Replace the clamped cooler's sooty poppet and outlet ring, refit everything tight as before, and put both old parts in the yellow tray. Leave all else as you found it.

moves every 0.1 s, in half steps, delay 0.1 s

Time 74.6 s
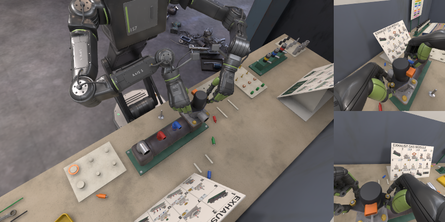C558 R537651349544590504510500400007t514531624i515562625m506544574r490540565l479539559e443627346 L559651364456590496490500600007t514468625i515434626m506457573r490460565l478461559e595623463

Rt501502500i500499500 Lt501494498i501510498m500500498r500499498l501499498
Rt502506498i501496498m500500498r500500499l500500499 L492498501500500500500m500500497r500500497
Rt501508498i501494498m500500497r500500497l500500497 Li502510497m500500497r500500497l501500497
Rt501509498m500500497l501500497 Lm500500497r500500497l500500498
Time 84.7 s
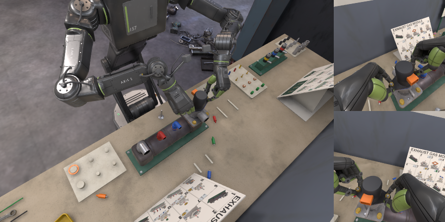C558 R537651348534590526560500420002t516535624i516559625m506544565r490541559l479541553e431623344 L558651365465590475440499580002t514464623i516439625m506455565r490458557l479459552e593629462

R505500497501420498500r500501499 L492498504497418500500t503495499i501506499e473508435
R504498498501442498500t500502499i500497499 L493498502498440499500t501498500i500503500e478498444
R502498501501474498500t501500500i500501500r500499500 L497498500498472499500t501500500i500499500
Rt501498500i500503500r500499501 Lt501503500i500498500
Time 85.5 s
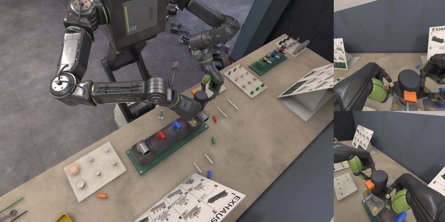C558 R537652348518590540591501459006t516532624i516561624m506544564r490541559l478541552e432621344 L557651365482590460409500542005t513466623i516437625m506456565r490458557l479459552e589629453

R493500505499554502500e489528507 L501500498500554500500i500501500
R492500507499576502500i499501500e495524506 L504502498501576498500t501500500
R495500506500584500500 L507500498500584500500
R495500506500586500500 L505498497500586500500i500501500
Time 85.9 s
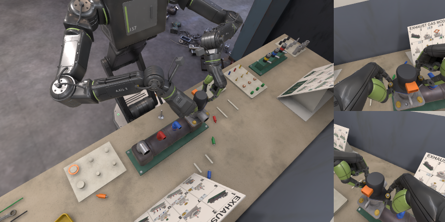C558 R537652348532590529567501425007t516532624i516562624m506544564r490541559l478541552e430625345 L557652365467590472434499575005t514467623i516437625m506456565r490458557l479459552e593627461

R497498507500586500500 L504498495500584500500e510476510
R497496507497580500500t499503500i500499501m500499510r500500508l500498508 L501498493499578502500t501498501i500499500m500501510r500502509l500502507
R498496506497550500500 L498498496499550502500t501499500i501503499m500501509r500502508
R497498503500518500500t500504500i500497500m500500508 Lt501495498i501508498m500500504r500500504l500501503
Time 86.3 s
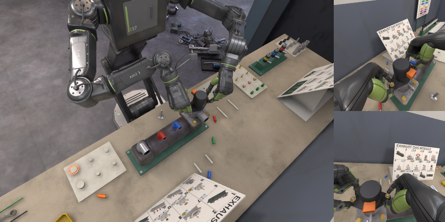C558 R537651349544590506514500401006t514532624i515563625m507543569r490540563l478539556e441628346 L558652364456590495486499599007t515468624i515434625m507457570r490460562l479460556e595623464

Rt501501500i500498500r500500501 L493498502498504499500m500500497r500500497l501500498
Rt502506499i501494499m500501499r500500498l501501499 Lr500500497
Rt501507498i501493498m500500497r500500497l501500497 Lm500500497r500500497l501499498
Rt501508498m500500497r500500497l501500497 Lm500500497r500500497l500499498
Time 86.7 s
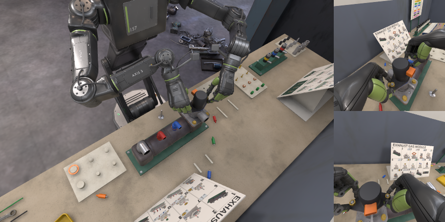C558 R537651349544590504510500400004t515533624i516560625m507544573r490540565l479539559e444628347 L559652364457590495490500599006t515467623i515435625m507457569r490460562l479461556e595623463

Ri501494498m500500497r500500497l501500497 Lt500496499m500500497l500500498
R499500502499498502500m500500497r500500497 L492498504502498501500m500500497r500499498l500500498
R498500499500474500500m500500497r500500497l500500498 L491498505502474501500
R500500497500446500500m500500497r500500497l500500498 L491498508500448500500
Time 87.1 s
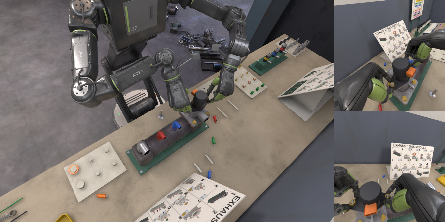C558 R537651349543590506513500401002t515535624i516559625m507544569r490540561l479539556e444628347 L559652364456590494487500599006t515466623i515435625m507457565r490459559l479460553e595623463

R498502496500432500500 L491498508498434499500m500499499r500499499l500499499
R501500496501434498500m500500497r499501498l500501498e452484492 L491496505500434500500
R503500497501458498500 L493496502500456500500
hold
